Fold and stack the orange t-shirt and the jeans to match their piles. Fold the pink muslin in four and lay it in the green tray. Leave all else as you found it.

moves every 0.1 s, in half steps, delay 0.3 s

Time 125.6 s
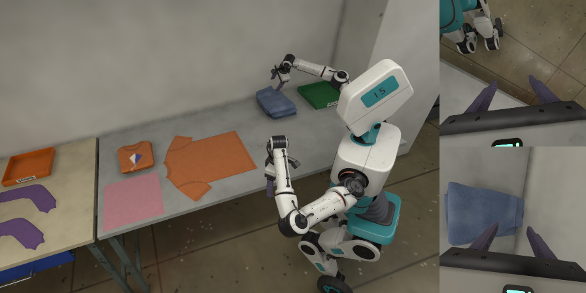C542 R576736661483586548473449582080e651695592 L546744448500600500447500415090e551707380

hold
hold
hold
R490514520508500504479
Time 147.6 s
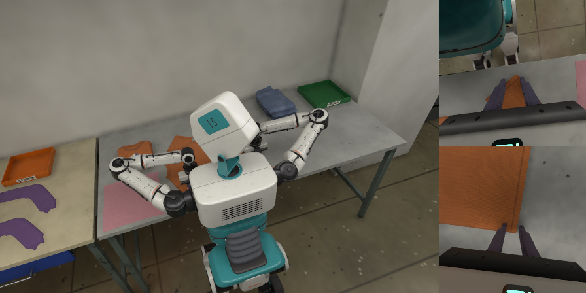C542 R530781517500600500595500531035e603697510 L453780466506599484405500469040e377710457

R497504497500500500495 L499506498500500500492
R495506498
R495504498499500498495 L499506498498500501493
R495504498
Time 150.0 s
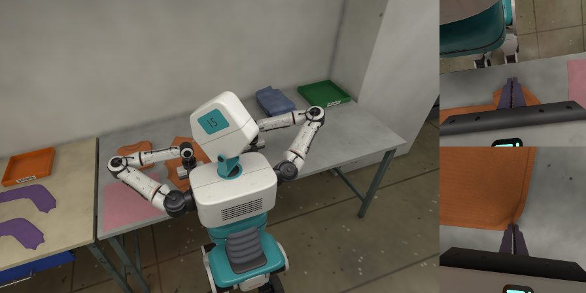C542 R526777516501600496595500531005e599695512 L452772468506598484405500468004e377706456

R495480516493500498500 L486454541
R494484519495500498500 L485460543
R492484520495500498500 L483464548
R493484522493500498500 L482466553e512484511
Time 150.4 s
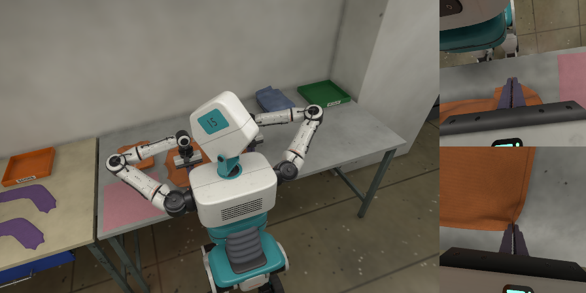C542 R525771519503599490595500531005e596693513 L450758476506598482405500468004e378701456

R493488523493500498500 L481472555
R493490523495500498500 L482480557
R491492522495500498500 L482486557
R491494524495500498500 L480488558500500500500e518486515
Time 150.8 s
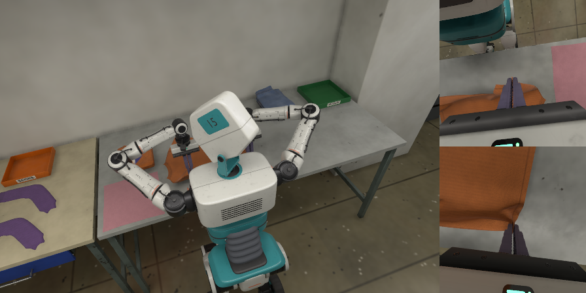C542 R524768524505599485595500531005e592693515 L446750487506598482405500468004e381699458

R492496526493500498500 L480490560e521474512
R494496525493500498500 L481494562
R493498523495500498500 L481500562
R491502524495500498500 L478508560
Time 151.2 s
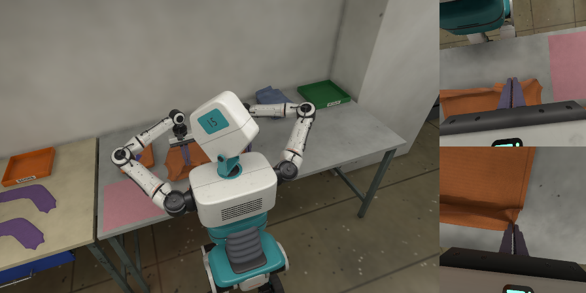C542 R522766529506598481595500531005e587693518 L442747499507598481405500468004e385696462

R491504524495500498500 L478512560
R491506524493500498500 L480516560500500500500
R493506523493500498500e472500510 L481520555
R493508523495500498500e472502510 L482526553501500502500
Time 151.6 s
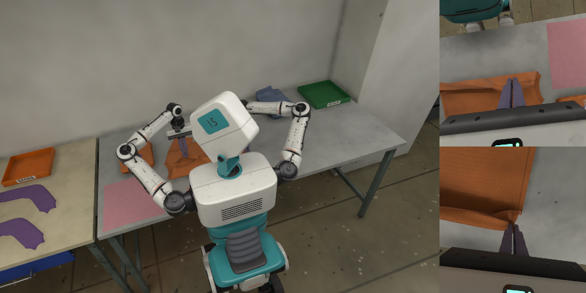C542 R520766534508597476595500531005e582694520 L437747513507598482405500468004e389697467

R493510522495500498500 L483532550
R494514519495500498500 L485536548
R494512515495500498500 L488532538500500500500
R497508510 L491524524e512504511
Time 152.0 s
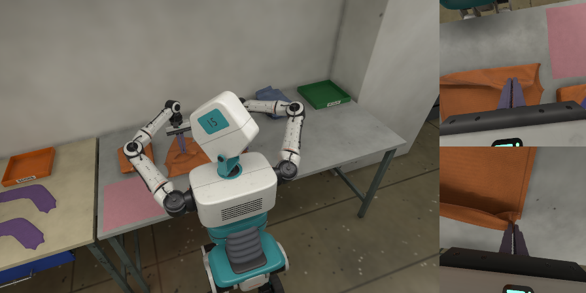C542 R518767539510595471595500531005e576695523 L433752525506598481405500468004e394700473

R499504504 L496512512
R501502502500500500500
hold
hold
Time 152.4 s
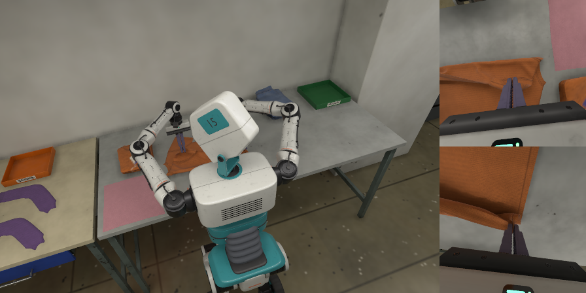C542 R517769542511594468595500531005e573697524 L431758532506598480405500469004e397702476

hold
L501498497
R501494496 L503488490
R503490490 L506476481
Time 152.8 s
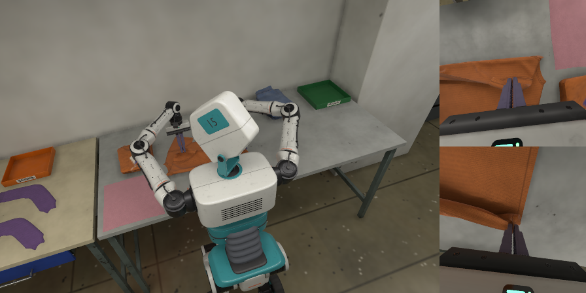C542 R517769542511594467595500531005e573697524 L431758532506598481405500469004e397702476

R505484484498500501500 L512466466497500499500
R507482478 L513460457e487472479
R509484476497498499500 L514458455497500499500e489462474
R509486476 L515460452e487470475
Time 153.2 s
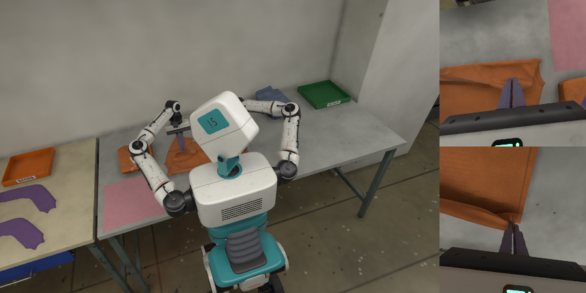C542 R518768541511594467595500531005e574696524 L432755529506598481405500468004e396701475

R508488474497500499500 L517464450496500499500e489472474
R508490474 L518466447e492462471
R509492471497500499500 L519468445496500499500e490468470
R510494469 L519474445e486480473
